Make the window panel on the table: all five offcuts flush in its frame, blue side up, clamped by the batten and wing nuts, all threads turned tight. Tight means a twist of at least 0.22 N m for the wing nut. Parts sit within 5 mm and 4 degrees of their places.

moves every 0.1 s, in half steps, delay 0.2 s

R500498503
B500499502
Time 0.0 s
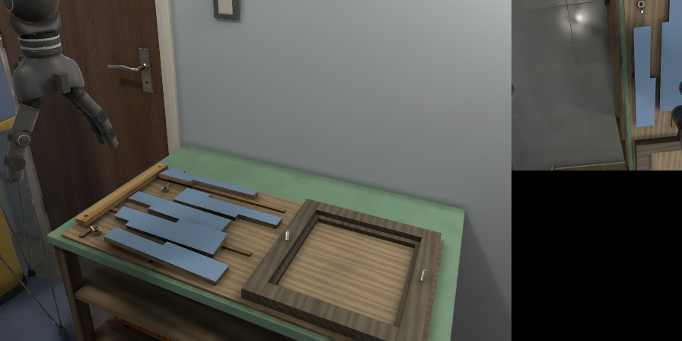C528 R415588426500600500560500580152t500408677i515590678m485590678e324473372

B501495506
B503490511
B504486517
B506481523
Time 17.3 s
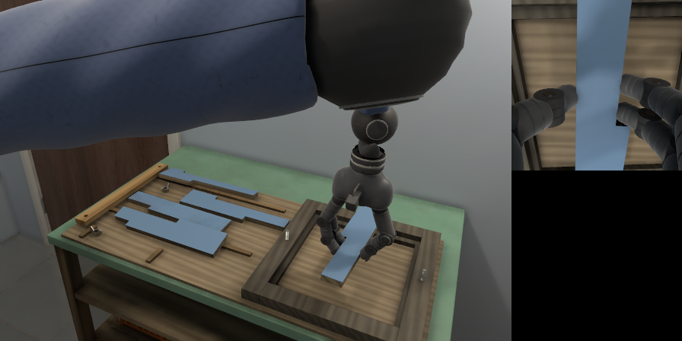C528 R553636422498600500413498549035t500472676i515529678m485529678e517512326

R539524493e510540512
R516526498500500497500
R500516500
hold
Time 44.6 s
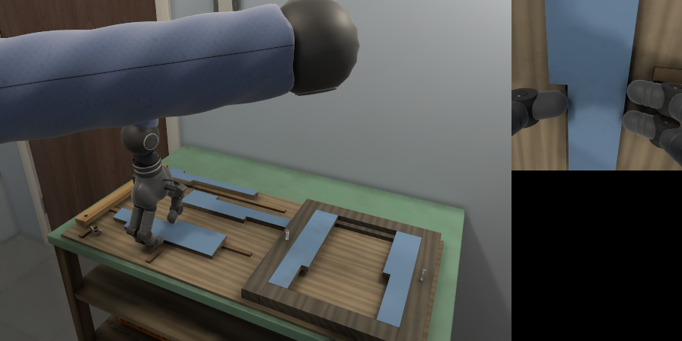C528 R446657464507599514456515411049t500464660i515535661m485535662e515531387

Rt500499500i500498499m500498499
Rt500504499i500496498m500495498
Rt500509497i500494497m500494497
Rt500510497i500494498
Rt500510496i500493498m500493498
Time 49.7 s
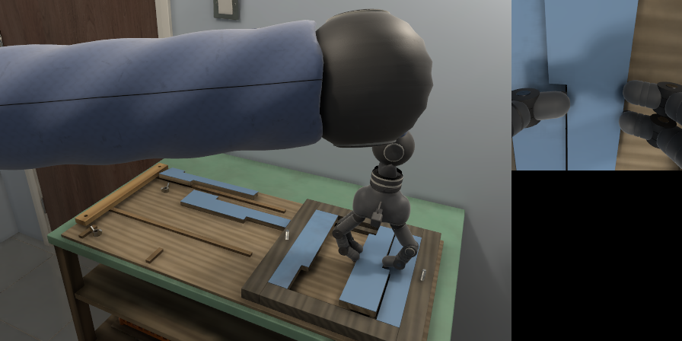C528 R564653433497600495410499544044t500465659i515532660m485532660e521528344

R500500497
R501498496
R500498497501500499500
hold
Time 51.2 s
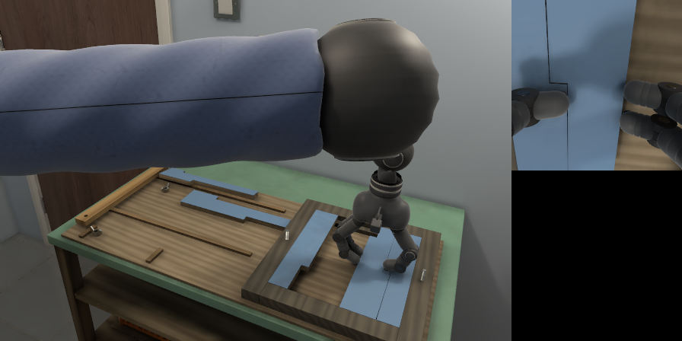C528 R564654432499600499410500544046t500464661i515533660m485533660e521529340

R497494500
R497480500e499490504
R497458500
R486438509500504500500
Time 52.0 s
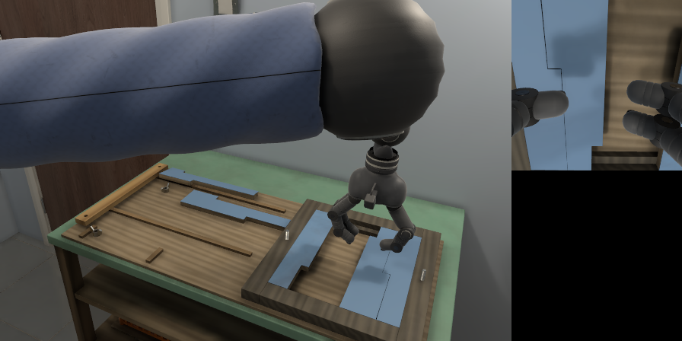C528 R559640435499600500413500550049t500463661i515535661m485535661e520524339

R399490570500560503500e500494547
R399498570501562501500
R402498567501564501500
R399496567501564501500e500516555
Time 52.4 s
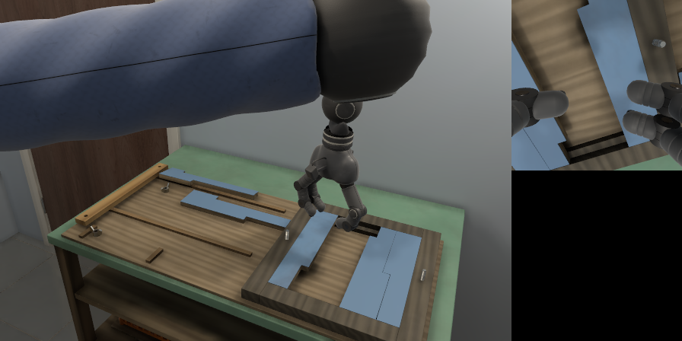C528 R539637450499600500441499580049t500463661i515535661m485535661e520519346

R399496567500564500500e499512557
R399496570500562500500e494494568
R402498567501560501500e488484574
R403496568501560501500e484476576
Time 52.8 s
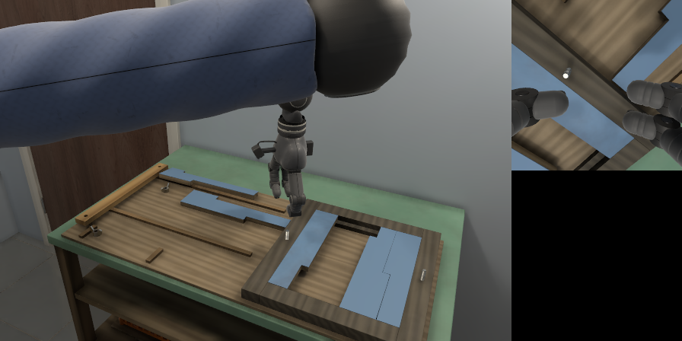C528 R517637465500600501485499599049t500463661i515535661m485535661e520521358

R400498565500560500500e481480581
R404500567501552499500e481496581
R407510564503538500500e483514577
R424524552501524501500e485526568
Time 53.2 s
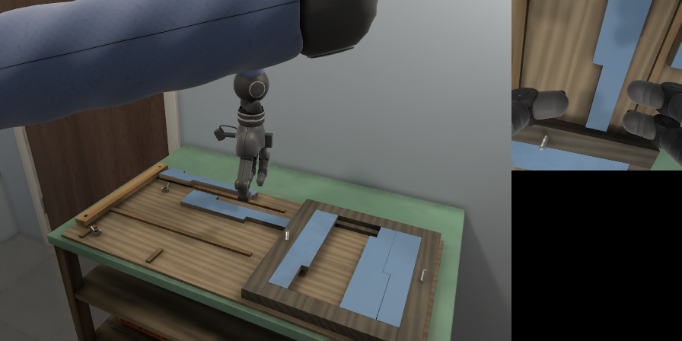C528 R496637480501600501529499596049t500463661i515535661m485535661e516516376

R453538533500512500500
R478538515
R492520503501500501500
R496502499
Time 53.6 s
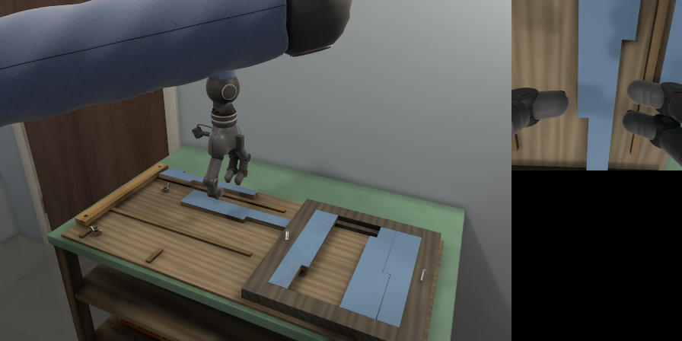C528 R483644490501600501544499590049t500463661i515535661m485535661e513519391

hold
hold
R499518501
R500540500
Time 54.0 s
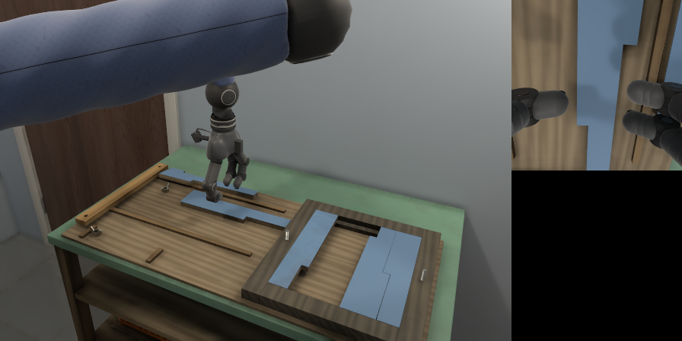C528 R482645490501600502544498590049t500463661i515535661m485535661e513521392

R500546500
R500540500501498499500e503526503
R500530500e500518506
R499520499e501514501
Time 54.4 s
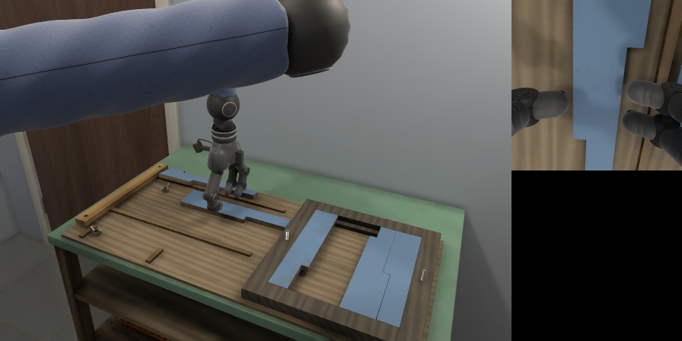C528 R483654490500600502544498590049t500463661i515535661m485535661e513526393

R497510500
hold
hold
hold
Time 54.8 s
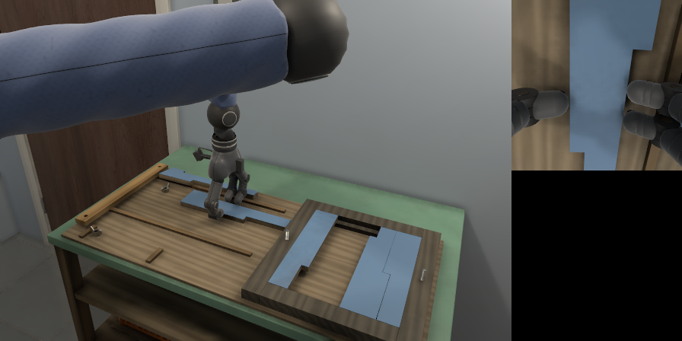C528 R483658490501600502543498590049t500463661i515535661m485535661e513529394

Rt500505498i500495499m500495499
hold
hold
Rt500502499i500499499m500499499
Rt500505498i500497498m500497498
Rt500507498i500495498m500495498
Rt500509497i500493498m500493498
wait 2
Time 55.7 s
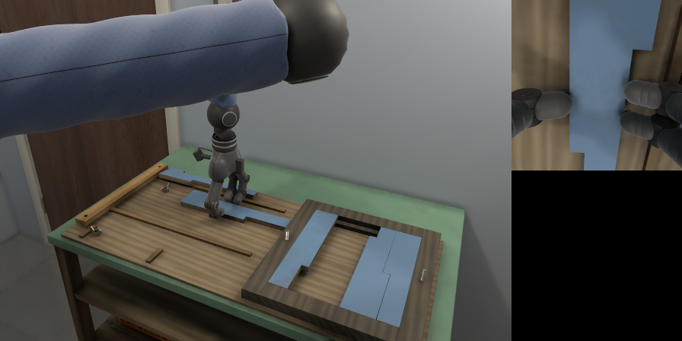C528 R483658490501600502543498590043t500467659i515533661m485533661e513529394

hold
R499478501
R500456500
R501434496500498500500
R508420488500492500500e501452476
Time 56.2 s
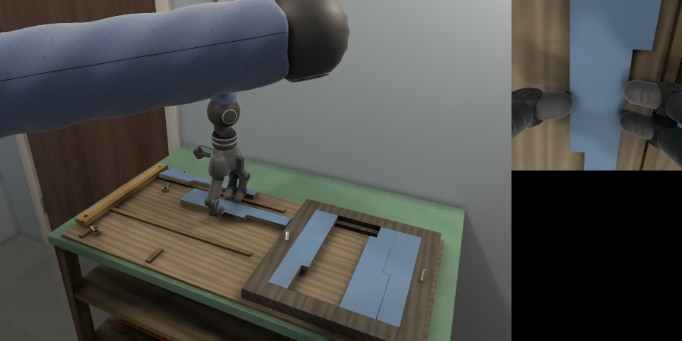C528 R483655490501600502543498590043t500467660i515533661m485533661e513528393

R532418469500476500500
R555428450500456500500
R573456434499440501500e514468420
R583480427497430500500e513476419
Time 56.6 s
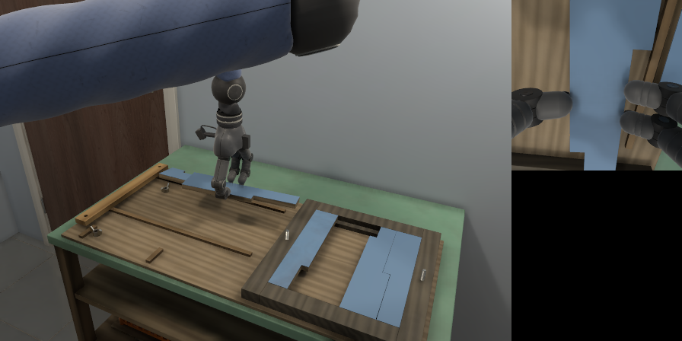C528 R488639485501600503531497595043t500467660i515533661m485533661e514518386

R587492425499428499500e512484420
R585496424499426499500e510488419
R584496422500424500500e506488426
R584496422499424499500e503490432
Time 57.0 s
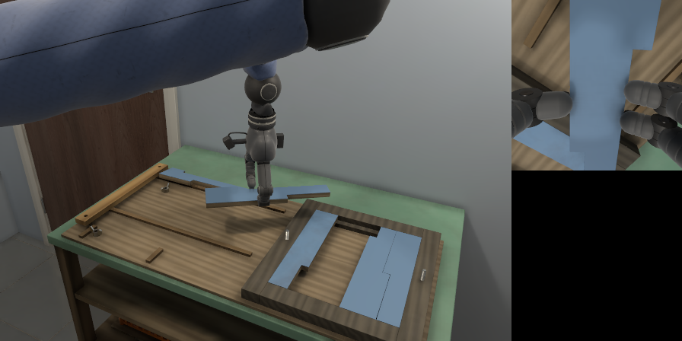C528 R507635469499600502479498598043t500467660i515533661m485533661e517512368

R584496425499428499500e502492439
R581496428499432499500e501494443
R581498428499438499500e504510440
R577502430500448497500e505526442
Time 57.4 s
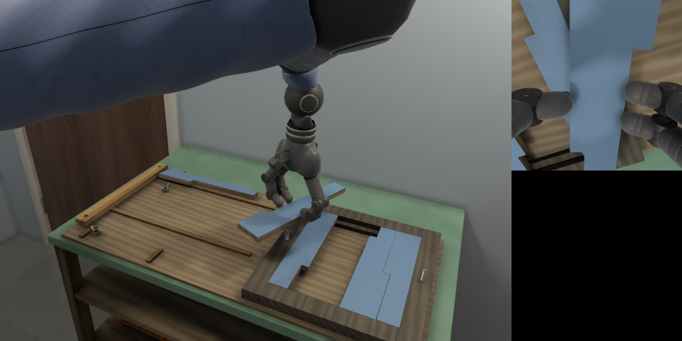C528 R526636452498600502430498571043t500467660i515533661m485533661e518509352

R570514437500466497500e506530453
R554524452499484499500e505526472
R529528472e504522490
R508528491e504520501
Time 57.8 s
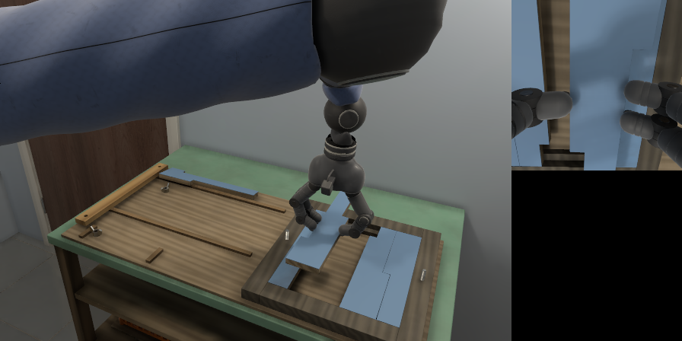C528 R542638438498600501411498545043t500467660i515533661m485533661e518512339

R499516499e503514506
Re502506504
hold
hold
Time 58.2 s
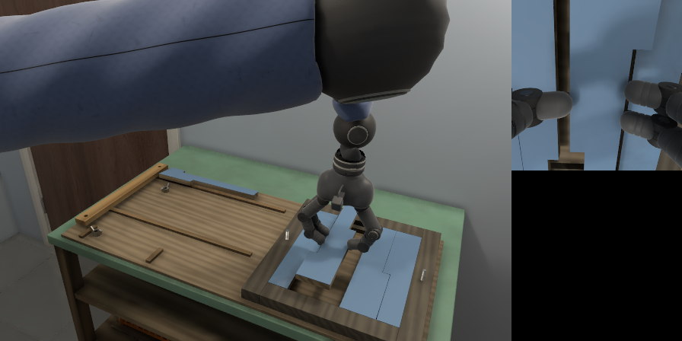C528 R545644435498600500410498544043t500467660i515533661m485533661e519515338

R486508503497500500500
R476520505493500502500
R480520506493500502500
R489516503496500502500
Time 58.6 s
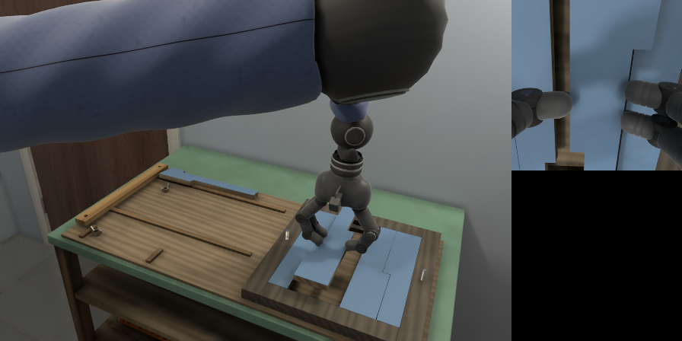C528 R543645436498600499410499544043t500467660i515533661m485533661e519515338

R494514500
R497512500
R500510503
R500508506
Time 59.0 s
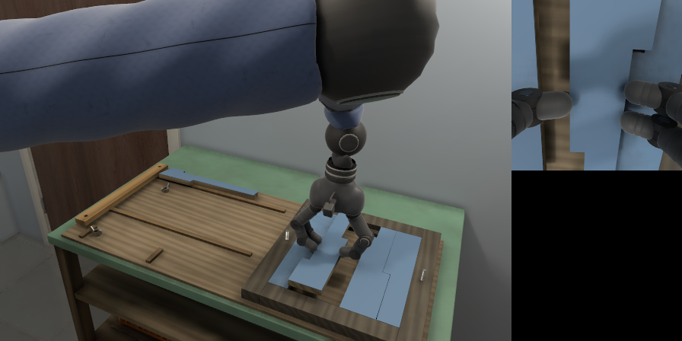C528 R542650436497600496410499544043t500467660i515533661m485533661e519517343

R500502506
R500498503
R499498501501500499500
R497500500504500498500
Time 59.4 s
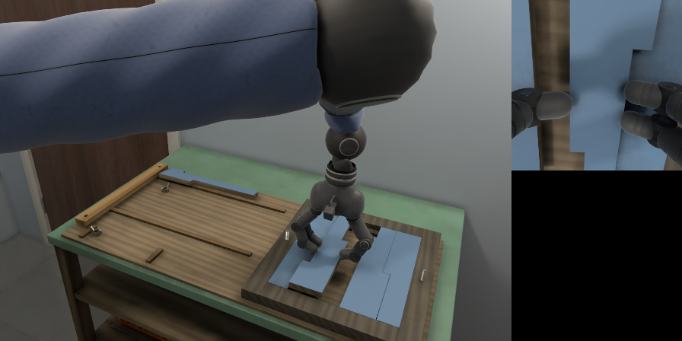C528 R542652437497600496410499544043t500467660i515533661m485533661e520519344

R497502500504500498500
R497502500504500498500e502516486
R494502500504500498500e504526484
R493500502e504526487
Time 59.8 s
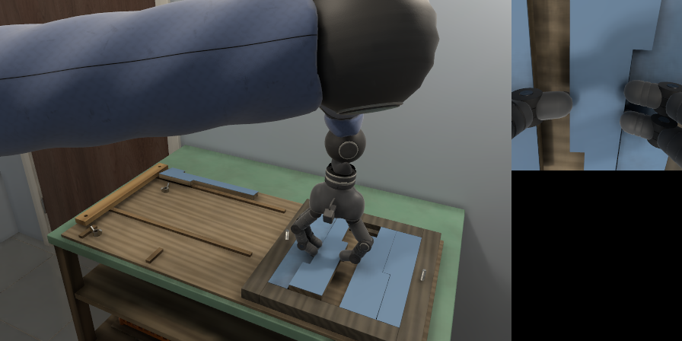C528 R542653437498600498410499544043t500467660i515533661m485533661e520520343

R493500499501500499500
hold
R497496500
R497496500
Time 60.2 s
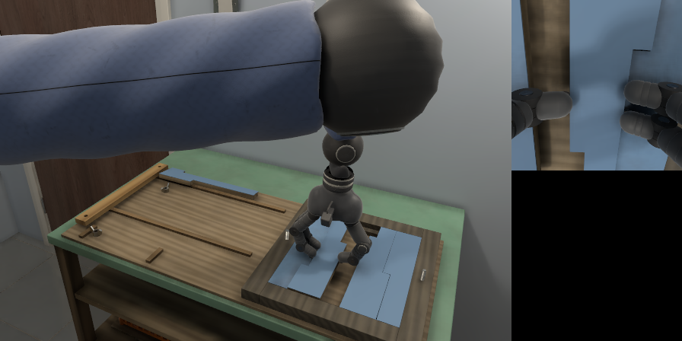C528 R542654437499600500410499544043t500467660i515533661m485533661e520523340

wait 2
Rt500504498i500497499m500497499
Rt500499500i500499500m500499500
Rt500498500i500502500m500502500
Rt500497500i500503500m500503500
Rt500496501i500504501m500504501
Ri500502501m500502501
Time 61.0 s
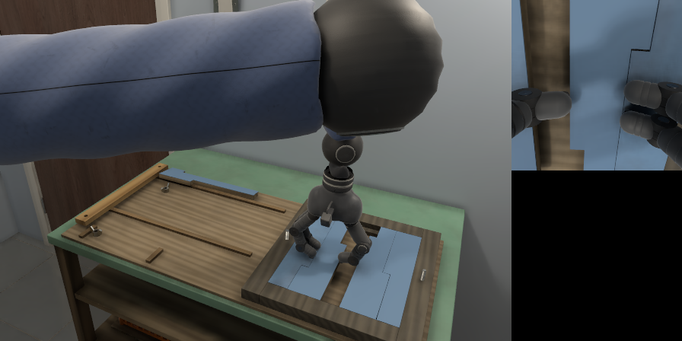C528 R542654437499600500410499544045t500466659i515533661m485533661e520523339

R497496500
R497494500
R497480500
R497458500
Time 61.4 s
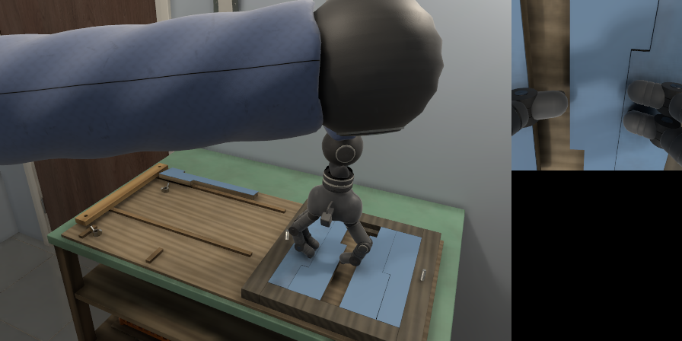C528 R541654437499600500410499544051t500463660i515536662m485536662e520523339

R489438512500496500500t500501500
R471426531501490501500
R451434555500480503500t500505498i500495498m500495498e496468540
R435460578500466503500e497474571
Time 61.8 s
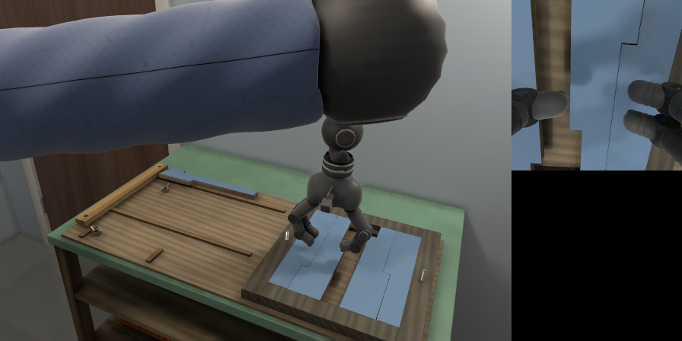C528 R540644439499600501409499542050t500463660i515536662m485536662e520520338

R424480593502454504500e496482589
R421492596500448506500i500496500m500496500e493486595
R420496595500444506500t500503500i500499500m500499500e490492601
R421496593502442507500t500506499i500498499m500498499e486494602
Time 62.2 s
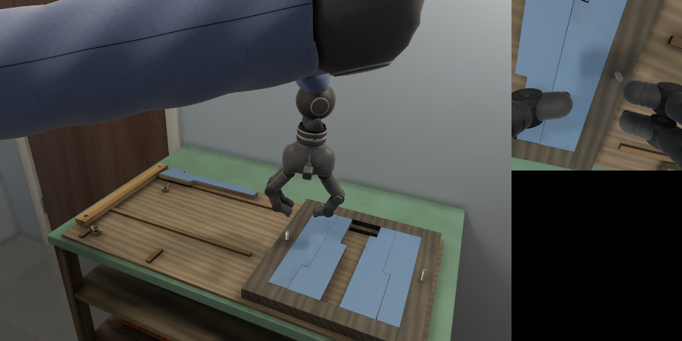C528 R526637456496600501401496515041t500467659i515531660m485531660e519514351

R421496593500442508500t500501500i500499500m500499500e481492605
R420498595499444507500t500503499i500496499m500496499e474496615
R418498596499444504500t500505498i500494498m500494498e467496620
R418498596499442504500t500508496i500492497m500492497e459490620
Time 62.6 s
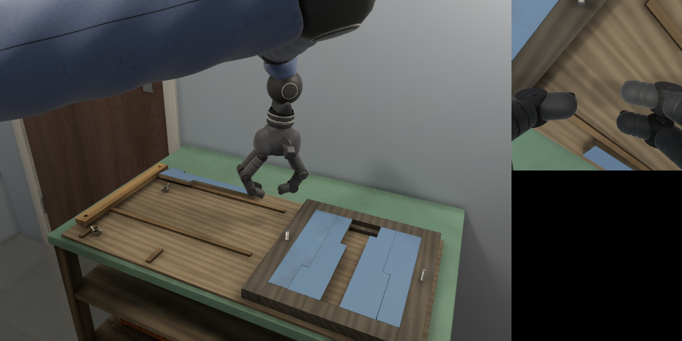C528 R509637477491600497405491471036t500471658i515529660m485529660e515510374

R420496595497444506500t500497501i500502501m500502501e450490623
R421496593497444506500i500504502m500504502e442494626
R420498595497446506500t500494503e435498625
R420498595497450503500e426498623
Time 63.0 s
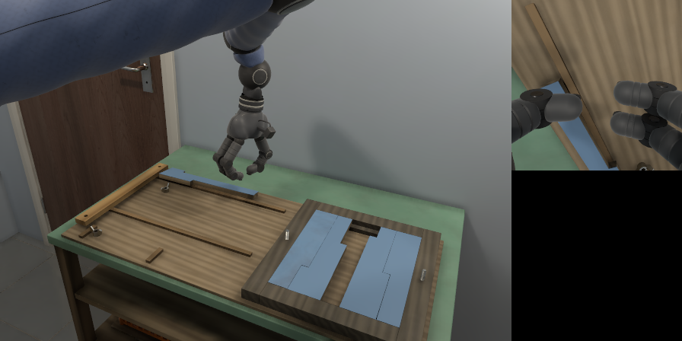C528 R491637498490599491426486434028t500474657i515525659m485525659e506508401

R422500592499458501500e424500613
R424506587499470501500
R437518567500482500500
R457536540500492500500
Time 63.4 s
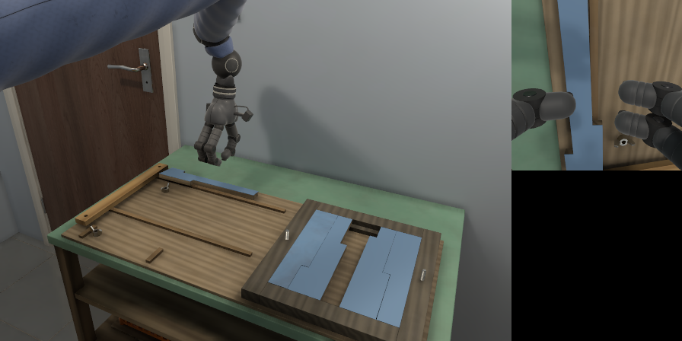C528 R474637519491598485454482413035t500470659i515528660m485528660e490506428

R478534515
hold
R497500500
hold
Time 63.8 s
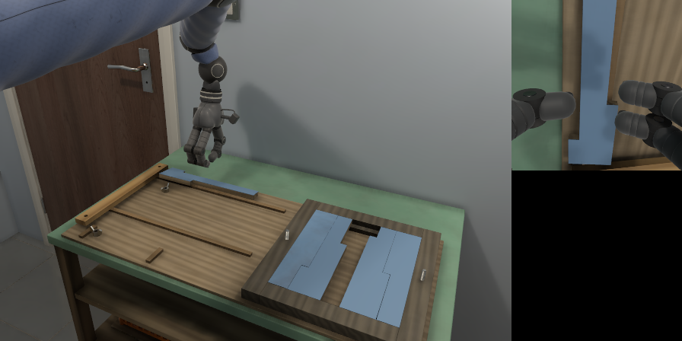C528 R466644526492598483459481411035t500470659i515528660m485528660e482511440

hold
R494518497501500499500
R494540495
R494548492
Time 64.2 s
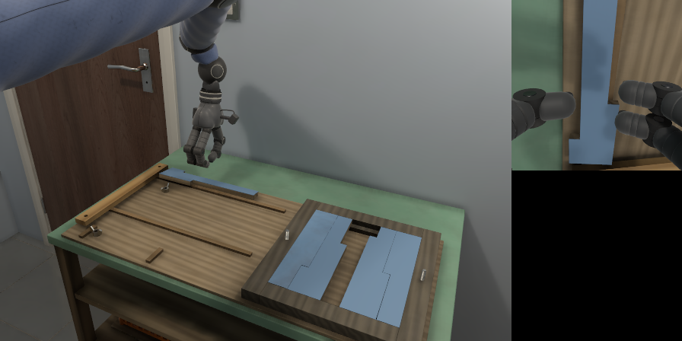C528 R466644527492598484459482411035t500470659i515528660m485528660e482511440

R494542495
R496530496
R496520496
R496510496
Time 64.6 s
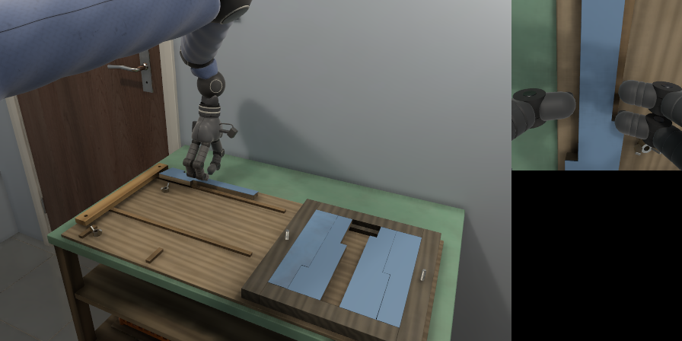C528 R466654525492598484459482411035t500470659i515528660m485528660e483518441

R496502499
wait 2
Rt500506500i500496500m500496500
Rt500507500i500490500m500490500
Ri500495500m500495500
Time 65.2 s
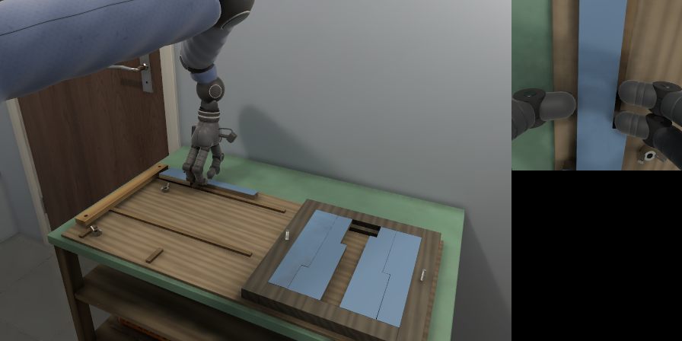C528 R465657525492598484459483411035t500470659i515528660m485528660e484520441

Rt500498500i500499500m500499500
Rt500502497i500498498m500498498
Rt500505497i500496498m500496498
Rt500507496i500494497m500494497
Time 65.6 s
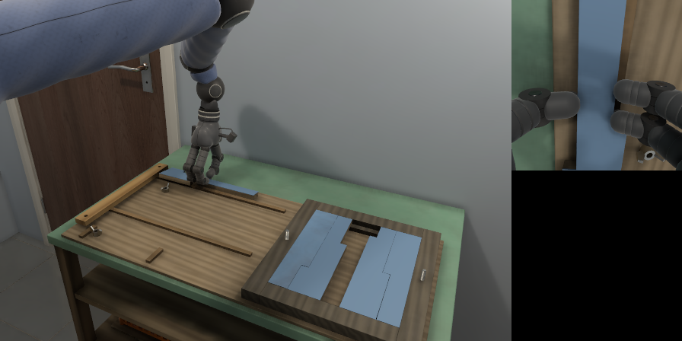C528 R465657525492598485459483410027t500474660i515524661m485524661e484520441

hold
Rt500508496i500493497m500493497
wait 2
R497476500
R499454499
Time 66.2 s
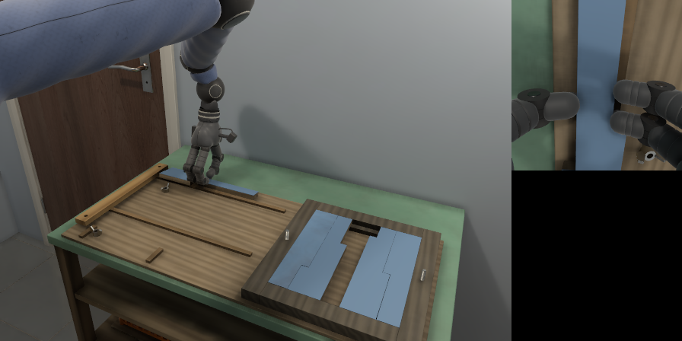C528 R465657525492598485459483411027t500473659i515523660m485523660e484520441

R505430494501502499500
R514418483501506499500e509450473
R538420462500514500500e528454450
R562438440500522500500e547468426
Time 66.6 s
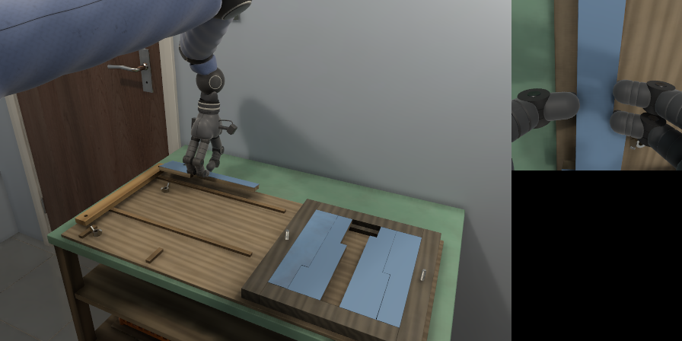C528 R466649524493599485458483411027t500473659i515523660m485523660e484514438

R580466427503534500500e564490409
R585486418503544497500e569506397
R585498415503550497500e566516395
R584498420503552497500e559518396
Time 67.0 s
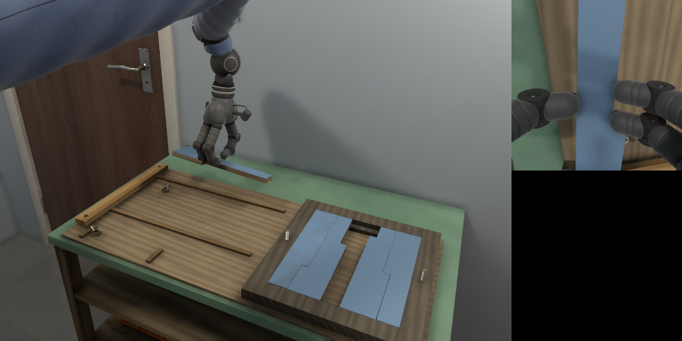C528 R478635513491599488444485419027t500473659i515523660m485523660e494506421

R584496420501552496500e552518398
R582496418500552494500e545518400
R584498417500552494500e539518400
R585496418501552493500e534518403
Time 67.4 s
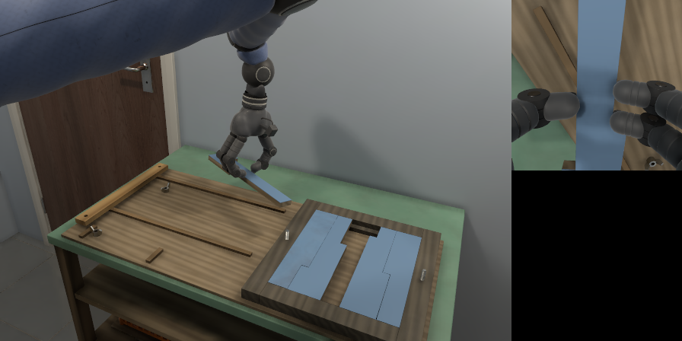C528 R498635495490599495417489446027t500473659i515523660m485523660e508508397

R584496420501552493500e527516407
R585496418500552494500e523518412
R585496418500552494500e519518416
R587496419498552493500e515516423
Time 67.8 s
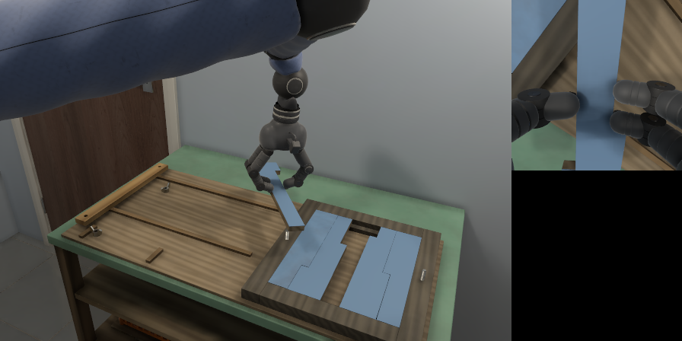C528 R517635477493600499402493483027t500473659i515523660m485523660e515511375

R584498420497550494500e511516430
R584498420497546494500e507512438
R582498421498536496500e505514442
R581500425498526496500e504516449
